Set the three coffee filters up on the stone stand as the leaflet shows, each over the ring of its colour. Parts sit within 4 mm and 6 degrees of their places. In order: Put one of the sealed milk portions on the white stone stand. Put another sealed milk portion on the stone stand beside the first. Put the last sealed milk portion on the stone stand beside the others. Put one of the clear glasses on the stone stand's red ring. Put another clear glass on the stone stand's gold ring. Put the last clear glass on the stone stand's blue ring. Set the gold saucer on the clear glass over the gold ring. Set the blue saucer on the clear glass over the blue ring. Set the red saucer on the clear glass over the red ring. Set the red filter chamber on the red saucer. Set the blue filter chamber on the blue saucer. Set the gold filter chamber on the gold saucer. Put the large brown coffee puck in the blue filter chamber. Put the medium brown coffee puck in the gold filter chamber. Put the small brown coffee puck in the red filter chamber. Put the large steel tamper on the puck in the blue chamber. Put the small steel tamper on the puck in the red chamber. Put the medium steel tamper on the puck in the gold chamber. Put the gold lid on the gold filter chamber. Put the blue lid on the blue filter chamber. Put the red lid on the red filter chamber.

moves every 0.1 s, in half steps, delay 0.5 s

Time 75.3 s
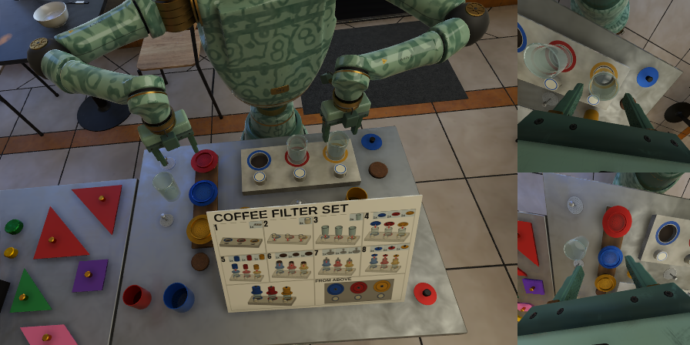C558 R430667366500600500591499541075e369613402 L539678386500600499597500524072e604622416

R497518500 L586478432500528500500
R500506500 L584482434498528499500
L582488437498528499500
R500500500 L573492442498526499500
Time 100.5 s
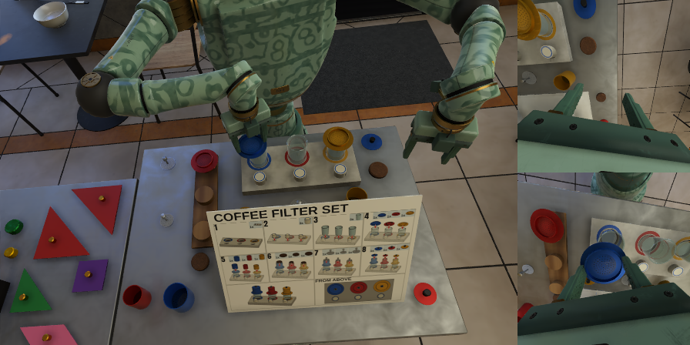C558 R478673378500600500591500541065e406614372 L581663354500600500597500475072e609618420

hold
R503502510
R507508521
R512518530
R513524535
R509526525
R504524511
R502520504
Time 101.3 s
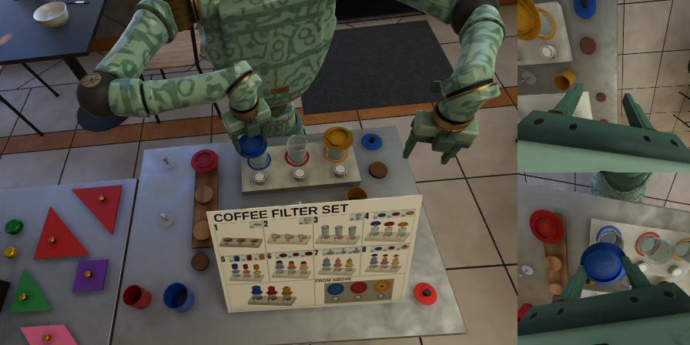C558 R478674379500600500591500541065e406614372 L581663354500600500597500475072e609618420

R499514502
R499510502
R500510500
R500510500
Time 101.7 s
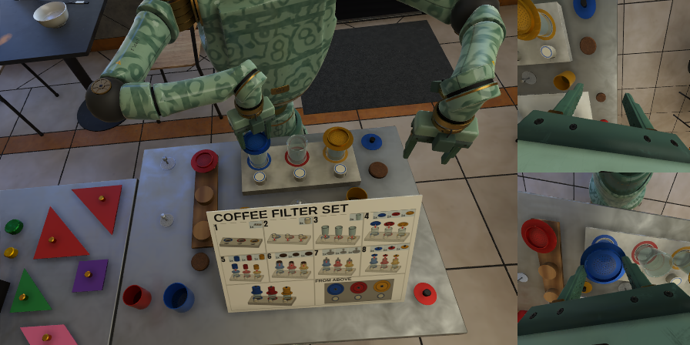C558 R480679385500600500591500541065e409617371 L581663354500600500597500475072e609618420

R499508502
hold
hold
hold
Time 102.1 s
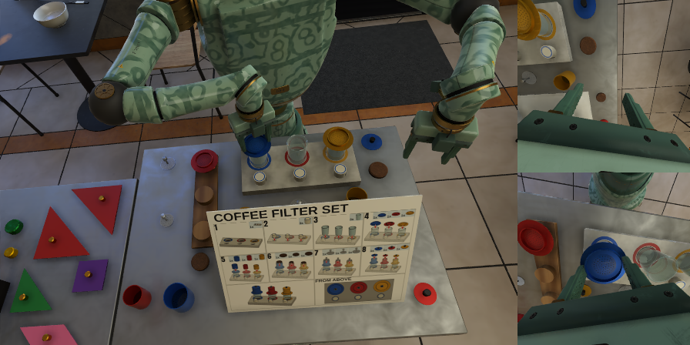C558 R480682385500600500591500541065e409620371 L581663354500600500597500475072e609618420

R500500500500500500513
hold
hold
hold
R500492503
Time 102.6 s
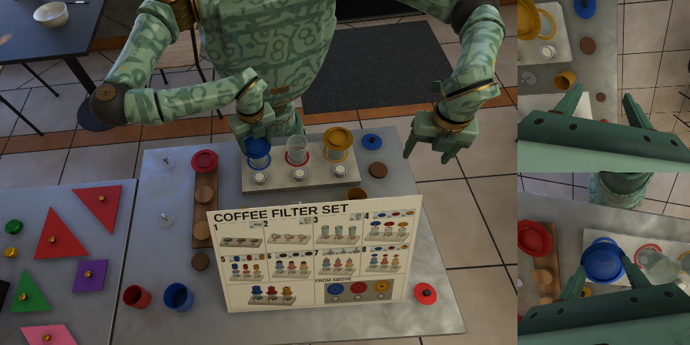C558 R480684385500600500591500541065e409621371 L581663354500600500597500475072e609618420

R499482502
R492470501
R476462502503500500500
R453464502506500502497
R428476502511500506500
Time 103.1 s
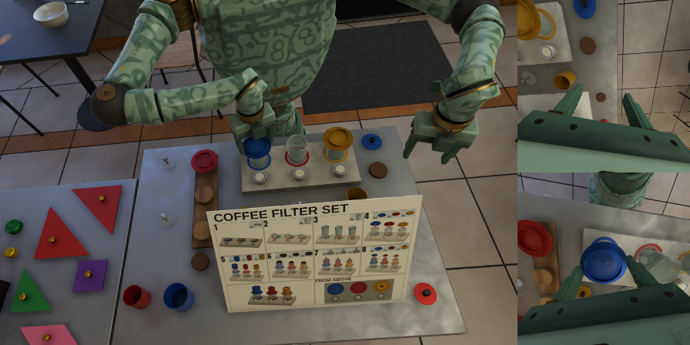C558 R480684385500600500591500541078e409621371 L581663354500600500597500475072e609618420

R409490503512500507500
R398500504514500505500
R398512504514500505495
R399524506514500508500
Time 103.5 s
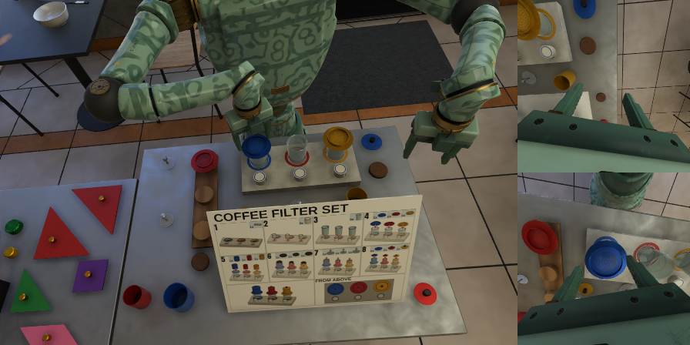C558 R478678385500600500591500541078e407617372 L581663354500600500597500475072e609618420

R411536504512500507500
R428544502509500505500
R450544502506500505500
R474536500
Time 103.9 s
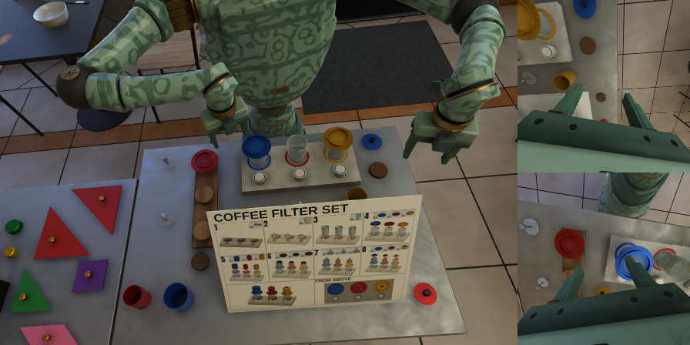C558 R461675385497600508591499541075e390614381 L581663354500600500597500475072e609618420

R492524501
R499512502
hold
R500502500
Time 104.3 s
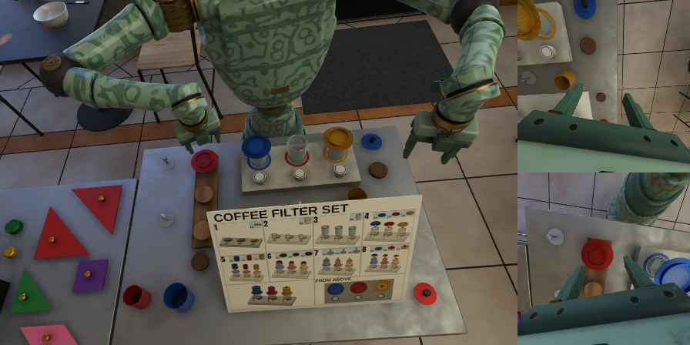C558 R442682385494598517591499541070e376617393 L581663354500600500597500475072e609618420

hold
hold
hold
hold
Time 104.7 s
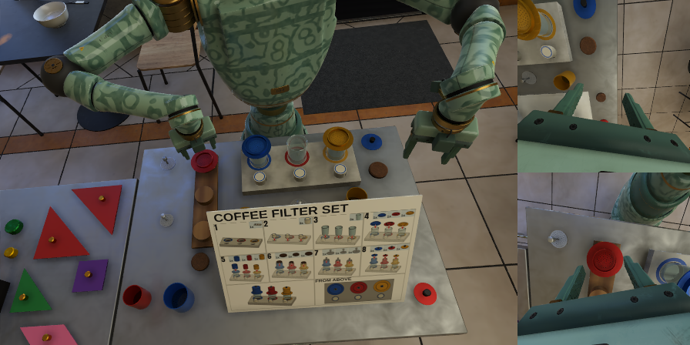C558 R439688385492598518591500541070e375619395 L581663354500600500597500475072e609618420

R500508500
R500518500
R500532500
R500542500
R500538500
R500526500500500500490
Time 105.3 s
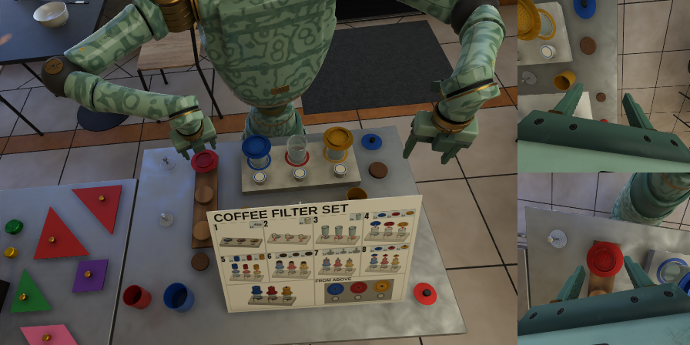C558 R439688385492598518591500541070e375619395 L581663354500600500597500475072e609618420

R500512503
R502504501
R500500500
hold
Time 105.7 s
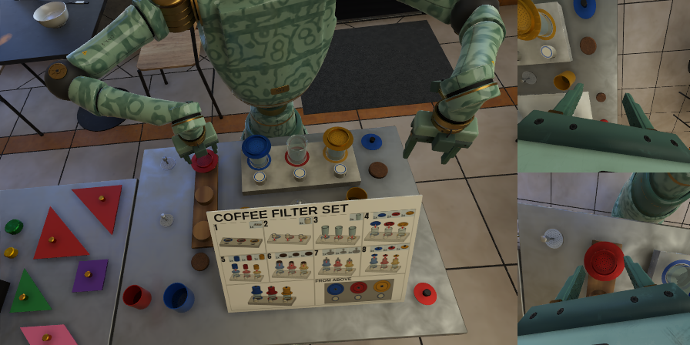C558 R439695385492598518591500541070e376622394 L581663354500600500597500475072e609618420

R499498502500500500487
hold
R500500500
R500500500
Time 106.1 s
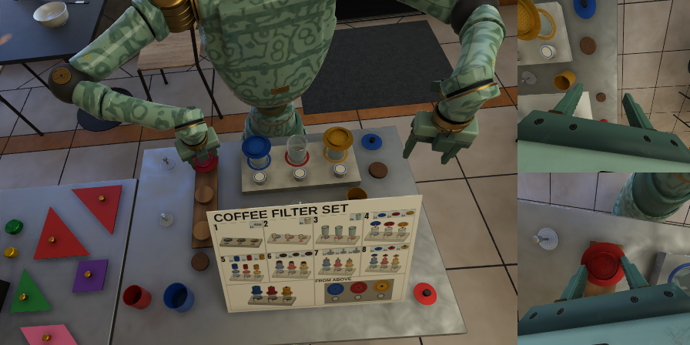C558 R439698385492598518591500541060e377624394 L581663354500600500597500475072e609618420

R500500500500500500492
hold
hold
R500486500
R504472501
